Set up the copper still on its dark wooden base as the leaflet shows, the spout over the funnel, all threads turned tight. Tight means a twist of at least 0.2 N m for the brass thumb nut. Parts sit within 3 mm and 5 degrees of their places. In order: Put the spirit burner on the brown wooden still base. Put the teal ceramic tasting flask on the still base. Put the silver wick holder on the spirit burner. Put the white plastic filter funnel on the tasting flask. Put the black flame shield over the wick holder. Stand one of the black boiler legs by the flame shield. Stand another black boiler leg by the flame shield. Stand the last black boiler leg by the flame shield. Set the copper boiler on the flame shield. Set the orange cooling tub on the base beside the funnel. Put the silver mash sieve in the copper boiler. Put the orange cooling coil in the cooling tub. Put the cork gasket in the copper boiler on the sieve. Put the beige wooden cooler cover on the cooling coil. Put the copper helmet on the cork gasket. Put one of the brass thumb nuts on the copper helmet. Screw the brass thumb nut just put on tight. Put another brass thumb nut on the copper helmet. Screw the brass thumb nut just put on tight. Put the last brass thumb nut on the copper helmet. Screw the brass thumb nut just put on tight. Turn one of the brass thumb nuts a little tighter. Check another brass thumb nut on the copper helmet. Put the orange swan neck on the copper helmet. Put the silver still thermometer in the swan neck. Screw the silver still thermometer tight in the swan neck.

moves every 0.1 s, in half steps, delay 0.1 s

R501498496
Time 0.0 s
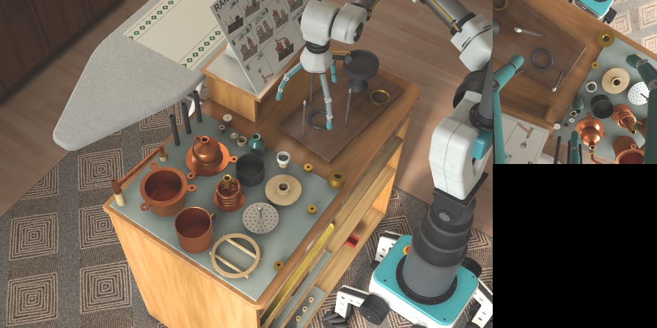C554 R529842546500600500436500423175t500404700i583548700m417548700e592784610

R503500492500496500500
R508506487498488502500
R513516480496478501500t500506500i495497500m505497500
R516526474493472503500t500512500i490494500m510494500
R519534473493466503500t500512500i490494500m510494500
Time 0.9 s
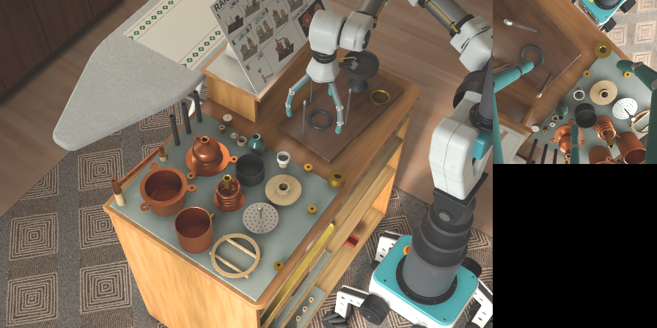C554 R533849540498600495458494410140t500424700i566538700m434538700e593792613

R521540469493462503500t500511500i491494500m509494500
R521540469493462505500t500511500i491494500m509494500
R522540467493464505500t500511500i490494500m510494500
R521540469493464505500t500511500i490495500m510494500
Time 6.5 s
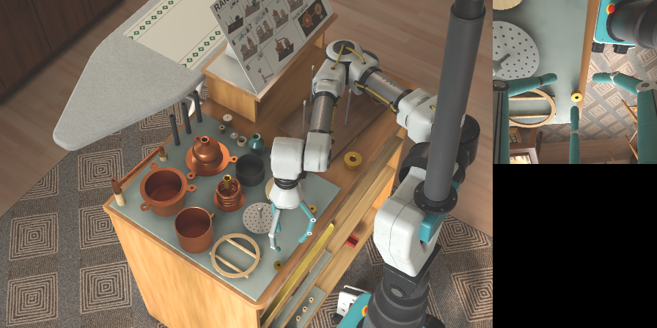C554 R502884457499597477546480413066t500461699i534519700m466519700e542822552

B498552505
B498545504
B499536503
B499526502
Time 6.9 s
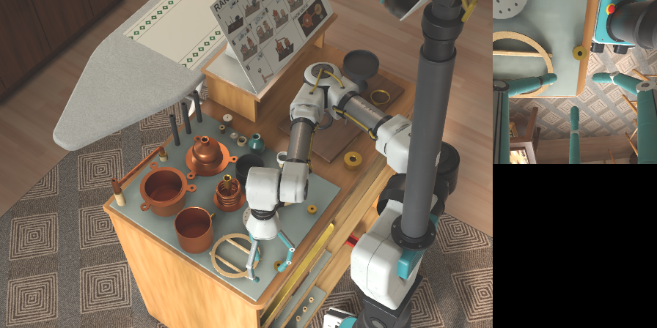C554 R489884439499597477547480414066t500461699i534519700m466519700e530822536

B499516501
hold
hold
hold
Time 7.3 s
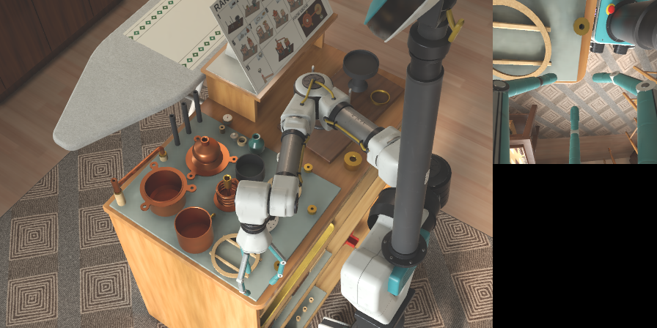C554 R486884434499597477547480414066t500461699i534519700m466519700e528822533

R502498500
hold
hold
R502490514500504500500
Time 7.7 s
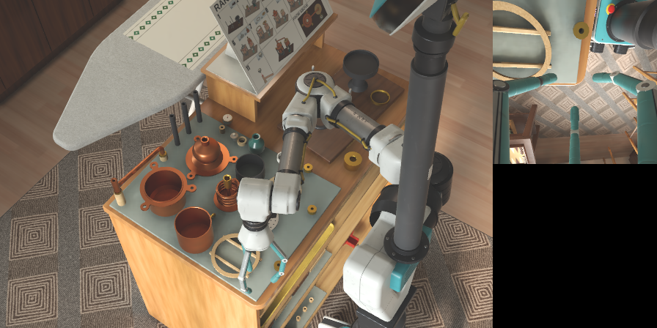C554 R486884435499597476547480414066t500461699i534519700m466519700e528822533

R508480538500508500500
R516470576500514500500
R523464607500518500500
R527460628500522500500
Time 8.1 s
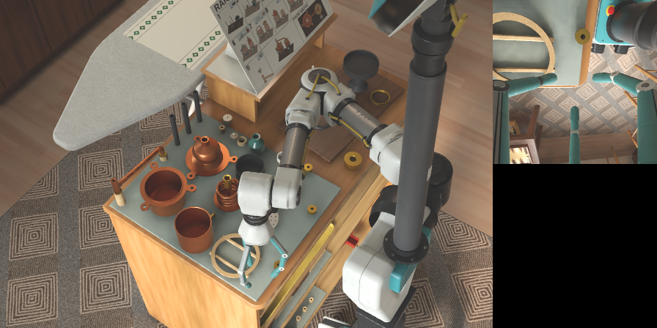C554 R487881441498597476543480412066t500461699i534519700m466519700e537819539

R530460639500524498500
R531458641500526498500
R531458641500526498500
R535460640500526498500
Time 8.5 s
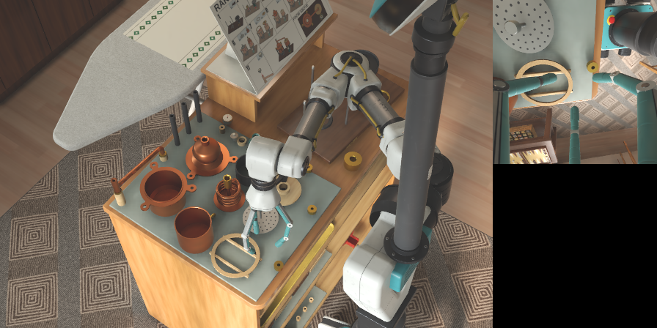C554 R491875463495597476531479407066t500461699i534519700m466519700e559816548

R542462639500526498500e654474528
R553468635500528498500e657476518
R563472632500528498500e657478506
R576476626498528500500
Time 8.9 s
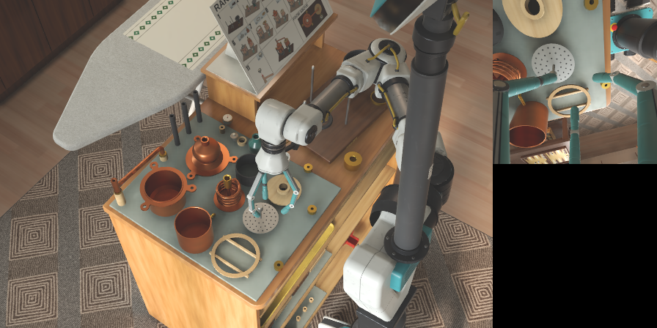C554 R498869486492597477517478404066t500461699i534519700m466519700e582812552

R587480620498528500500
R599488612498528498500
R608492603498528498500
R616498592498528498500
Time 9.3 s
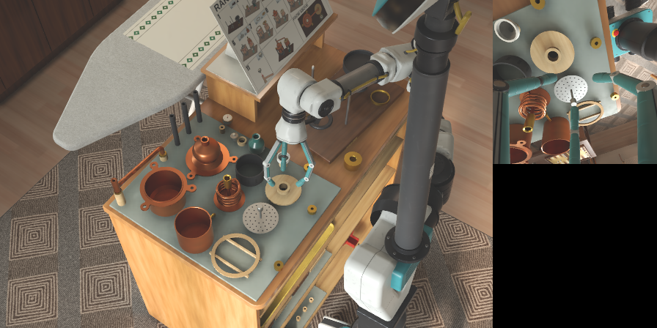C554 R511867505489597477502477403066t500461699i534519700m466519700e608810549

R624502586498528498500
R629506576498526498500
R632510573498526500500
R634512569498526500500e648486401
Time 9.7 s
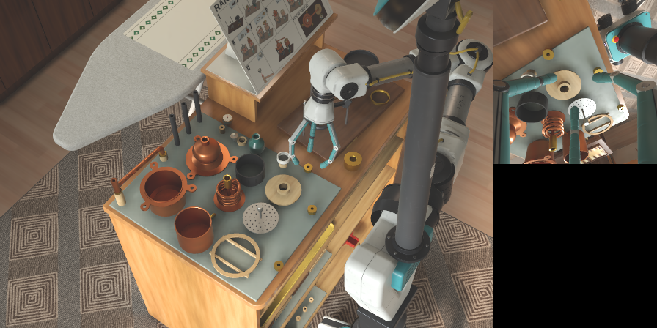C554 R530867519486596477488475404066t500461699i534519700m466519700e634808538

R635514567498526498500e635488397
R631524565498524498500e619490396
R620542559498522498500e597492405
R588568543498516498500e564490432
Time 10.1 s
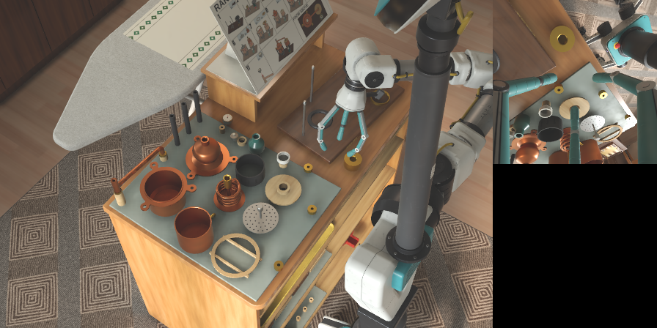C554 R550871530483596478475474407066t500461699i534519700m466519700e653806523

R555590525500510498500
R525588510
R510572502
R502544498
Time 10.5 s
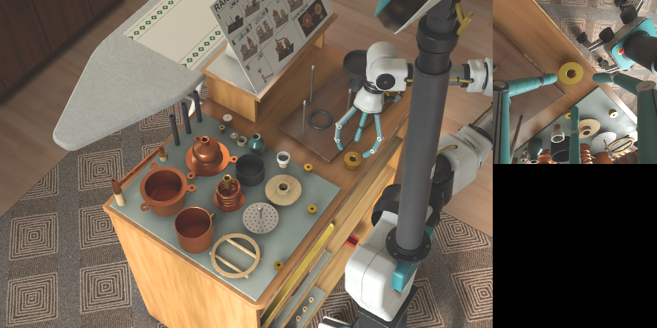C554 R559884535482596478469473409066t500461699i534519700m466519700e657805518

hold
hold
hold
R501498496
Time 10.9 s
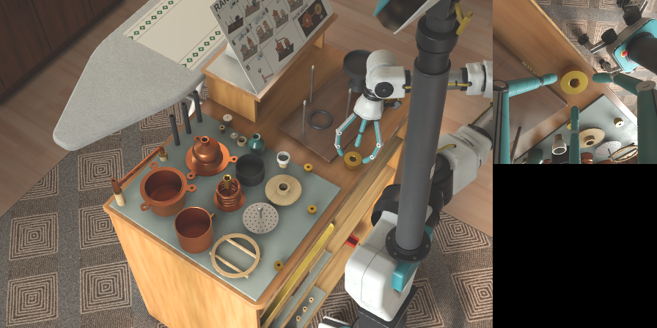C554 R559888535482596478469474409066t500461699i534519700m466519700e657805518

hold
hold
R499496496503502494500
R495496493504504487500
R491498490508506475500
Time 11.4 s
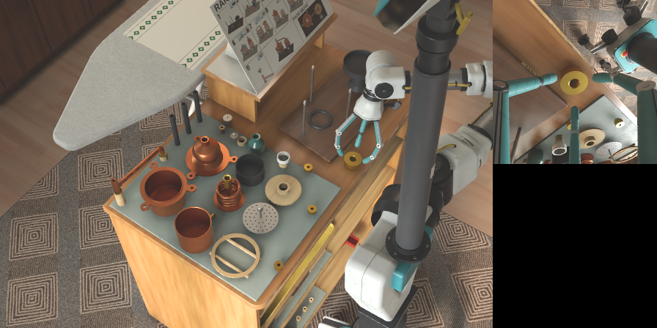C554 R559888535484597479468475409066t500461699i534519700m466519700e656805519

R488500490512508467500
R488506490512508467500
R489510492511508471500
R493520495508506479500
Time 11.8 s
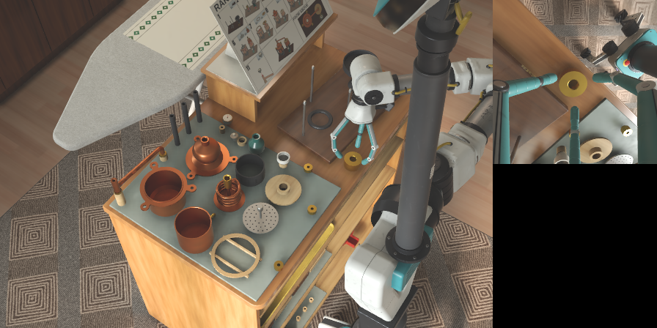C554 R559889534500599485461486409066t500461699i534519700m466519700e648806527

R497530495
R499536496
R501534496
R501524496
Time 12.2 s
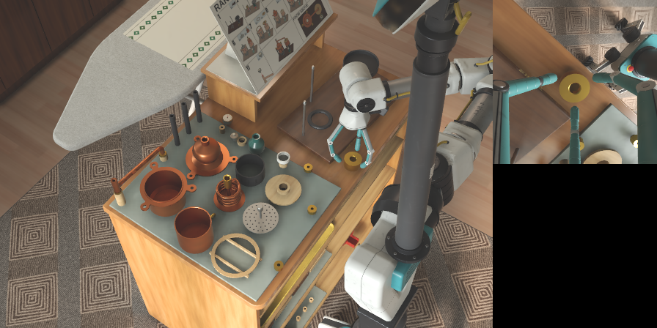C554 R559894534505599487459490409066t500461699i534519700m466519700e645808531

hold
hold
Rt500503500i498499500m503499500
Rt500508500i493496500m507496500
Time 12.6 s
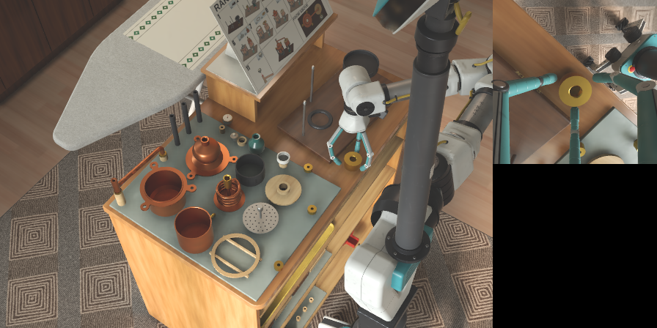C554 R558896534505599487459490409065t500461699i534519700m467519700e644808531

Rt500512500i490494500m511494500
Rt500512500i489494500m510494500
Rt500503499i496498499m504498499
Rt500509497i489494496m512492496
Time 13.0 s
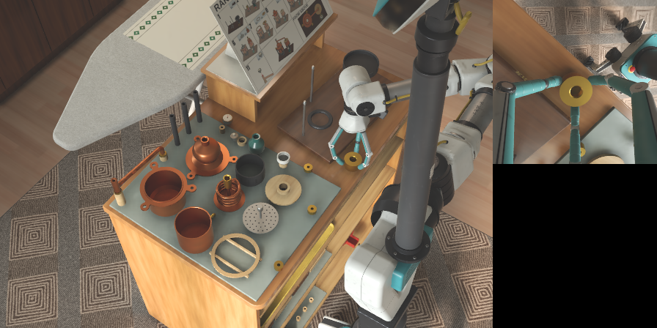C554 R558896534505599487459490409048t500470700i526515700m474516700e645808531

Rt500516495i480488493m522487492
Rt500518494i477487492m524485491
Rt500518495
hold
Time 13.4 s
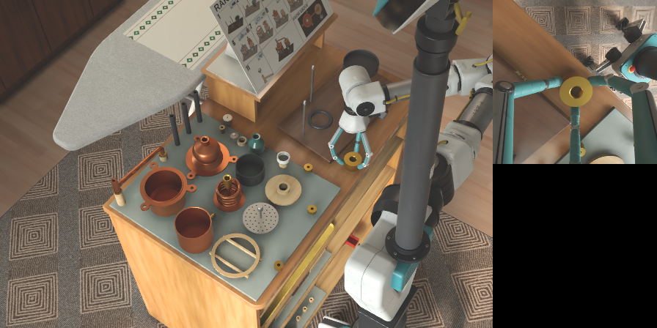C554 R558896534505599487459490409045t500472698i525515699m475515699e645808531

Rt500516496
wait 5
R500496500
hold
hold
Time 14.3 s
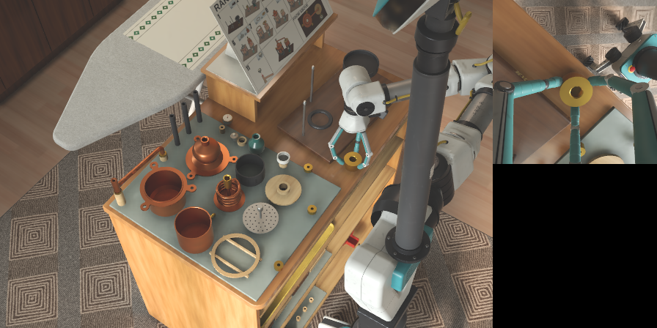C554 R558896534505599487459490409045t500472698i525515699m475515699e645808531

R500498498
hold
hold
R501480496
R501456496
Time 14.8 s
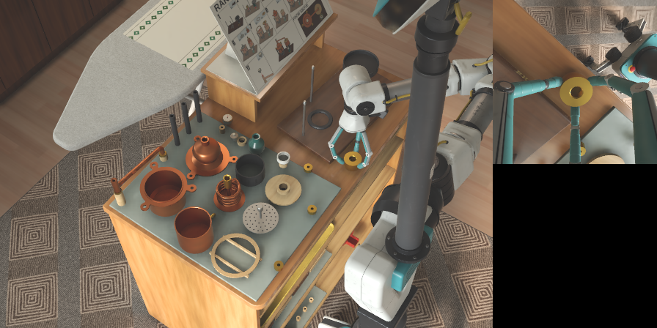C554 R558896534505599487459490409044t500472698i525515699m476514699e645808531

R500420498
R500388500i478486492m522487493
R494368509
R488360524500502500500
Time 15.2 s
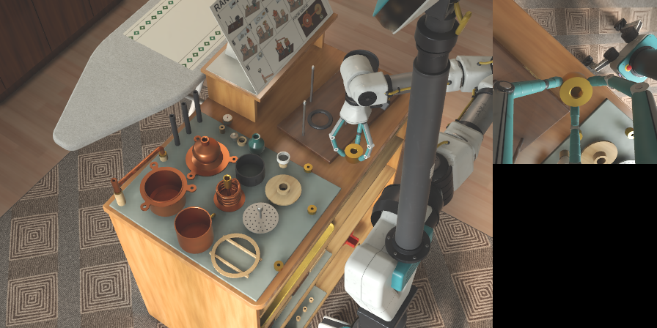C554 R558881535504599487459490409044t500471698i525515699m476514699e646807530

R476366547500506500500
R464378569500510500500
R453396589500512500500
R444416602498514500500
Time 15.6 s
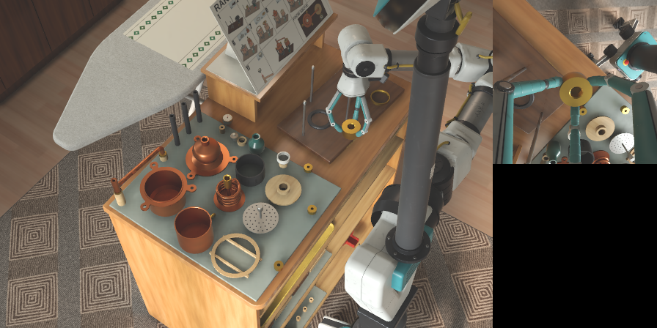C554 R554862544504599487455490411044t500471698i525514699m476515699e639807535

R438446613498514500500e414508555
R437478619500516500500e415506549
R440518618502514500500e422506540
R444554606502514500500
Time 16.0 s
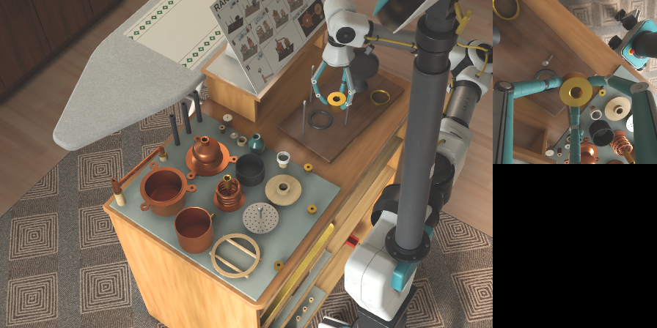C554 R544857563502599485448489415044t500471698i525514699m476515699e625808543

R458590580
R473616552
R487624526504504501500
R496616510504502501500m522485492
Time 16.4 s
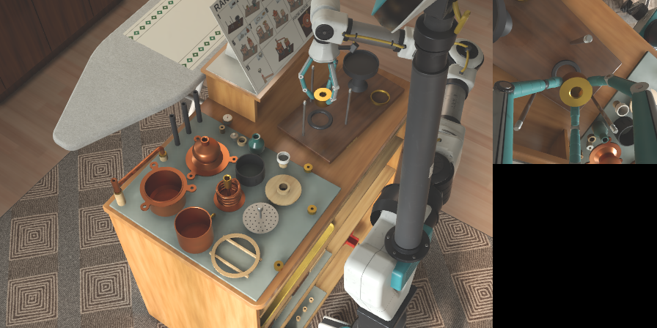C554 R538872574502599485444489418044t500471698i525514699m476515699e619811545

R500592502
R500568498
R501540496
Ri479486493m522486493
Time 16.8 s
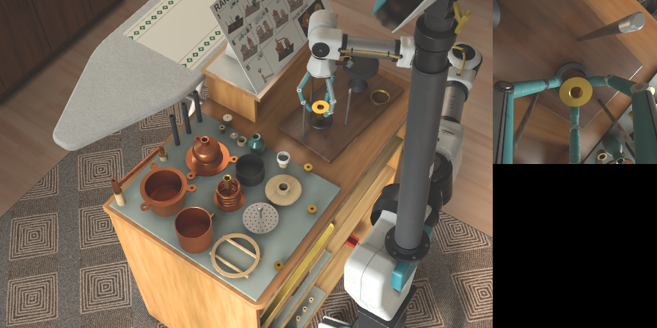C554 R538886574502599486444489418044t500471698i524515699m475514699e620814545

hold
hold
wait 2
R501498496502500502500
R501502496501500506500
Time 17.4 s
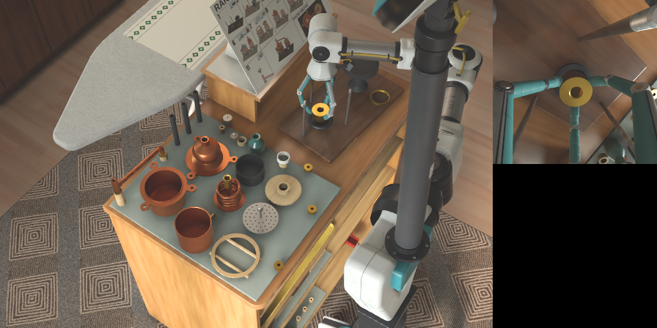C554 R538887574502599486444490418044t500471698i524514699m475514699e620814545

R503504496501500508500i480485492m522487492
R505506497503500509500
R503506496
R503508496501500506500
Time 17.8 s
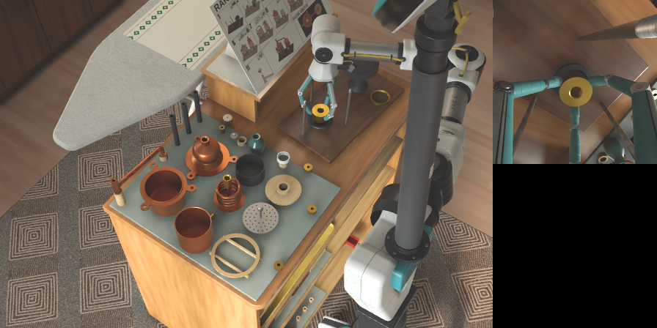C554 R538888574498599487445488418044t500471698i525513698m476514699e623814544

R501508496
R501510496
R501512496
R500512498i479487493m521485493
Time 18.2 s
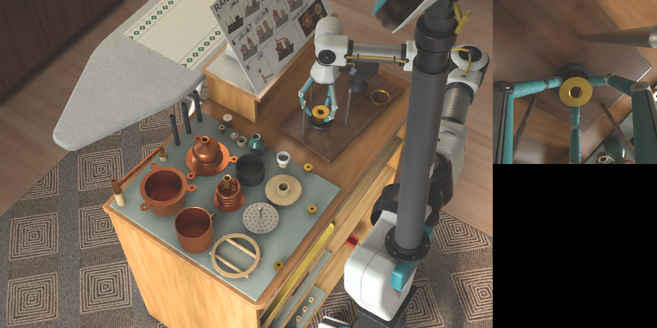C554 R538890574496599487445487418044t500471698i525513698m476514699e624814543

R500508498
hold
hold
Rt500513497i483490495m517488495
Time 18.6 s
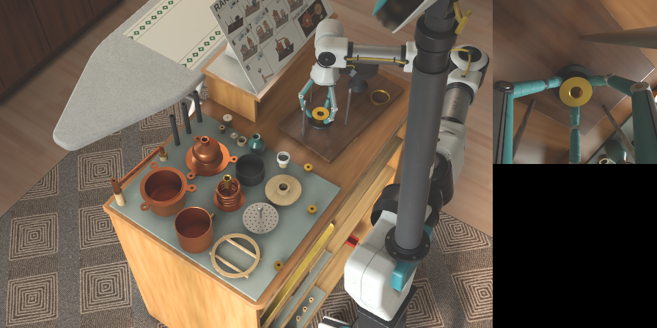C554 R538891574496599487445487418045t500471698i525514699m475514699e624814543

Rt500505499i493496498m507495498
Rt500499500i501500500m499500500
Rt500499500i501500500m499501500
Rt500498500i501501500m499501500
Rt500498500i502501500m498501500
Rt500495500i505503500m495502500
Rt500493501i507504501m492504501
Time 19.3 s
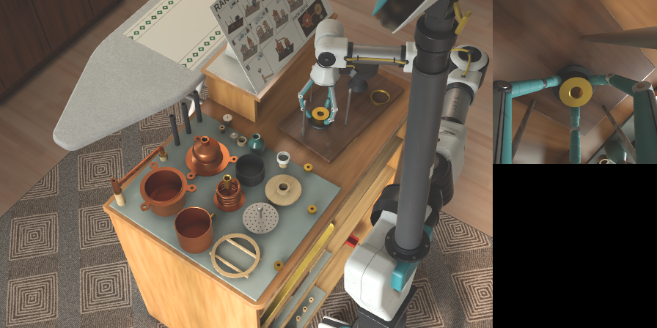C554 R538891574496599487445487418053t500467698i528516699m472517699e624814543

Rm494503501
hold
Ri501501500
R501482496
R501462496
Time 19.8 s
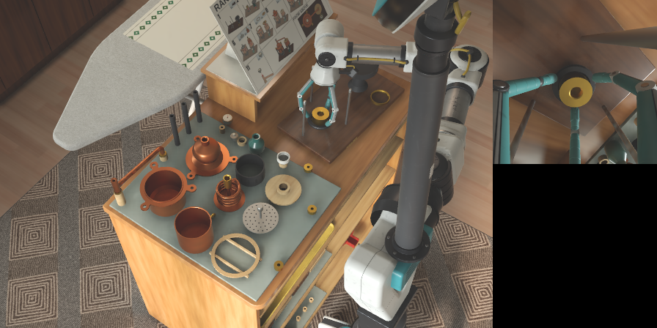C554 R538891574496599487445487418065t500461699i534519700m466520700e624814543

R501430496
R498406498t500502500i498499500m502499500
R500382498t500507500i493496500m507496500
R498368498t500512500i489494500m511494500
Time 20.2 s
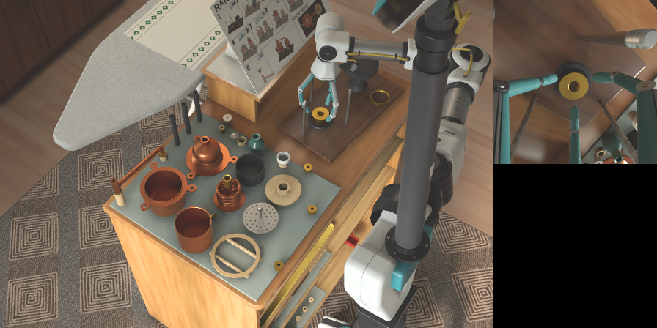C554 R538881574496599487445487418063t500462699i533519700m467519700e624812543

R489362492500500498500t500506500i495497500m505497500
R476364484502502498500t500505499i494497498m506496498e463478516
R450380471503504496500t500501500i498499500m502499500
R424402459505506497500t500502500i497499500m503498500
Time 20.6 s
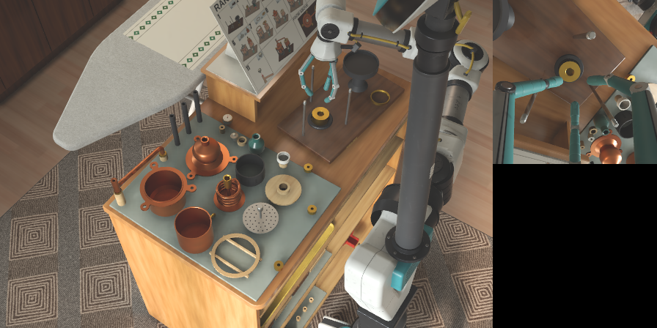C554 R536861573496599488444488418043t500472699i524514699m476514699e619809545

R399434449507508497500t500506499i492495498m508495498
R382464442507510495500t500501500i499500500m501500500
R377494437509510495500t500502500i498499500m503499500
R375518436509512497500t500498501i503502502m496502502e401504520
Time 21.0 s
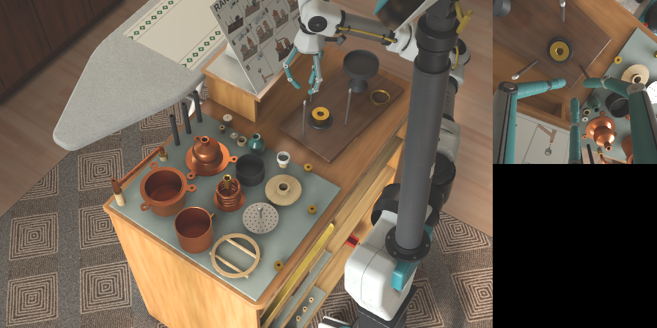C554 R521851566497600491440492420034t500475699i520511698m481511698e604808550

R381542437509512497500i502501501
R388560441509512497500
R394572444509510497500
R397580446508510499500
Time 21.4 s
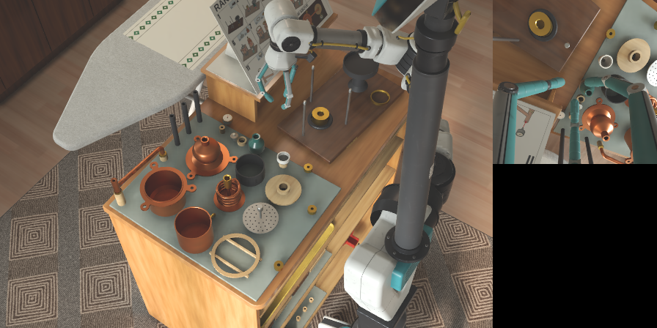C554 R502858557499600496435497424038t500474699i522513700m478512700e589810552

R416588456506508499500
R439592465
R467582480
R486564489502502500500e494520499
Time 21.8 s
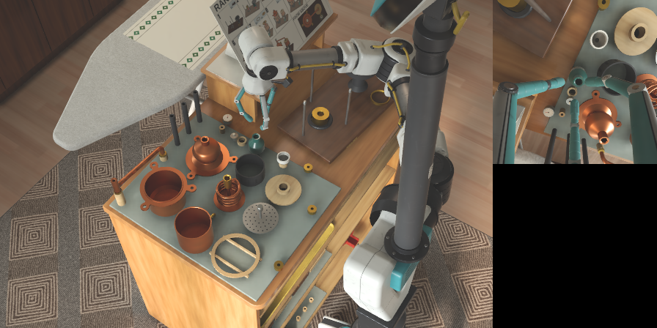C554 R489872551501600499432500426038t500474699i522513700m478512700e579816552

R495540495e504512499
R501520496
hold
hold
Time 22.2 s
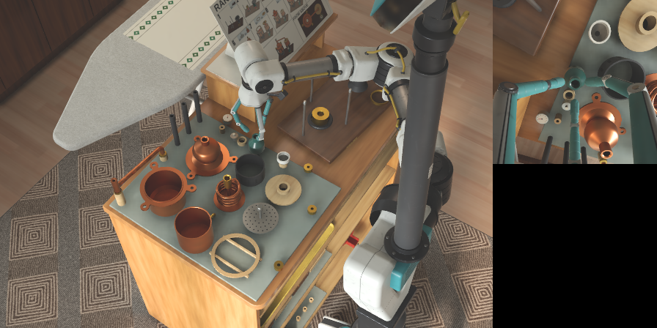C554 R488878550500600500432500427038t500474699i522513700m478512700e579817551

hold
hold
R500508498502500502500
R500518498
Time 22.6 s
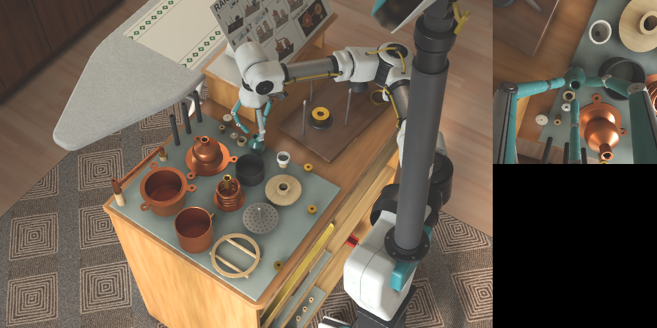C554 R488879550500600500432500427038t500474699i522513700m478512700e579817551

R500528498
R499530496
R499530496
R499526496
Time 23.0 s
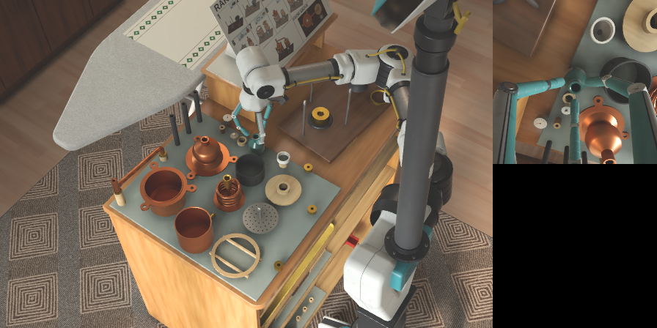C554 R488884550500600500432500427038t500474699i522513700m478512700e580819551

hold
hold
R500500498
Rt500502500i498498500m503499500
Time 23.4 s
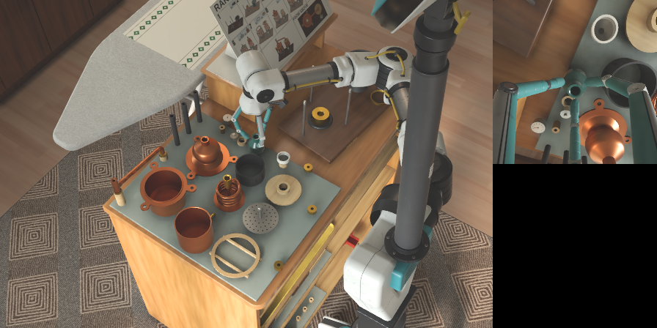C554 R488886550499600500432500427038t500474699i522513700m478512700e580820551

Rt500508500i493496500m508496500
Rt500511500i489494500m511494500
Rt500510500i495498500m505497500
Rt500505500i499500500m504498500
Rt500502499i495497498m506497498
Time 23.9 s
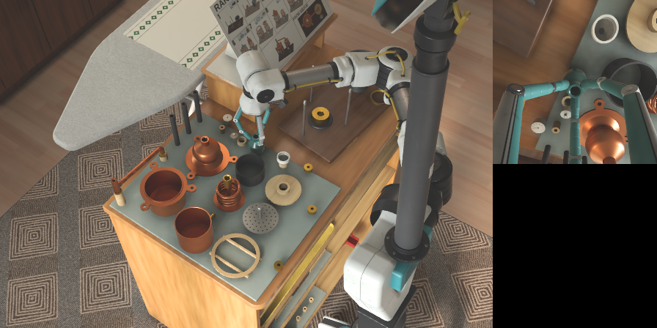C554 R488886551499600500432500427021t500484700i515509700m486508700e580820551

Rt500507497i487492495m513492495
Rt500512495i481488492m518489492
Rt500513495m518489492
hold
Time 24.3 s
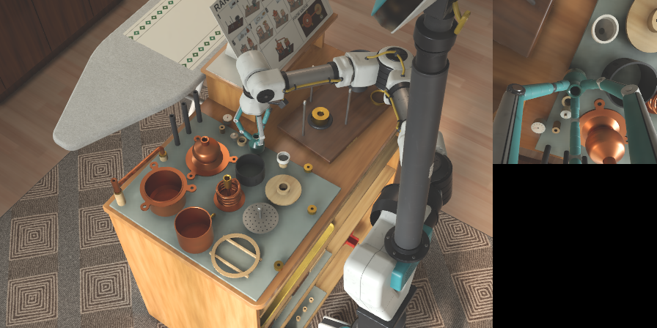C554 R488886551499600500432500427018t500485699i514508699m488508699e580820551

hold
R501478496
R503458494
R520434489500496500500
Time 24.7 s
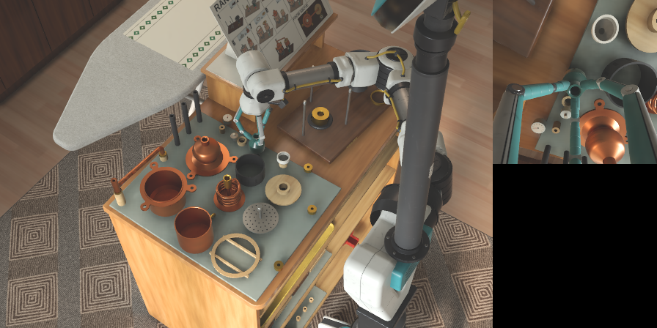C554 R488885551500600500432500427018t500485699i514508699m488508699e580820551

R543420483500494500500
R580426473500490500500
R608440463500488500500
R627454456500486498500
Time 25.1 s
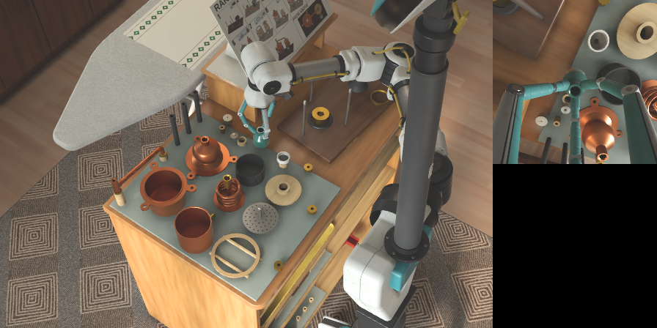C554 R495874548499600500434500425018t500485699i514508699m488508699e589816552

R634462453500486498500
R636464452500486498500
R636466452500484498500
R639466458498484498500
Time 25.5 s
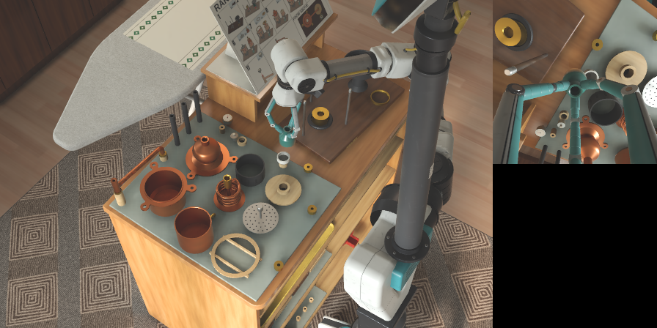C554 R516868542499600501440500420018t500485699i514508699m488508699e609812549

R639468467498484498500
R641470481498482498500m516488493
R642474497500482498500
R639478519500480498500
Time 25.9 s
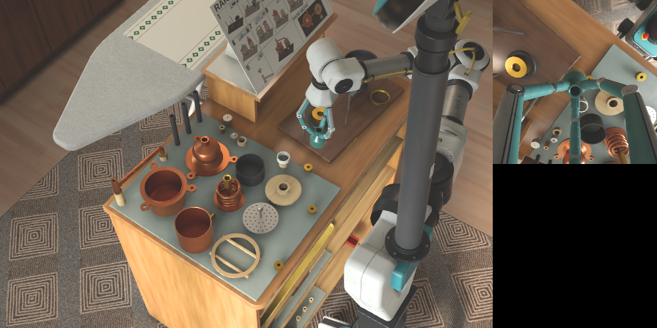C554 R538864538499600501448500415018t500485699i514508699m488507699e631808540

R633484541500480498500e626486412
R623490565500480498500
R611496586500482498500
R596504603500482498500
